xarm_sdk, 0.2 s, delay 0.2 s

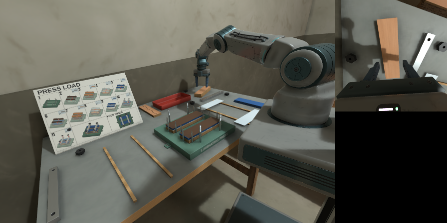R 645 -398 71, -1 1 -100, -99 -14 0, 66. Base. Camera 61 612 404, 63 -65 -42, -75 -66 -10
arm.set_servo_cartesian([645.1, -397.7, 71.1, 179.7, 0.6, -82.1])
arm.set_gripper_position(510)
base.move(0.0, 0.0, 0.0)

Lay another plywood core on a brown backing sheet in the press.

arm.set_servo_cartesian([645.5, -397.8, 64.6, 179.9, 0.5, -81.9])
base.move(0.1, 0.0, 0.0)
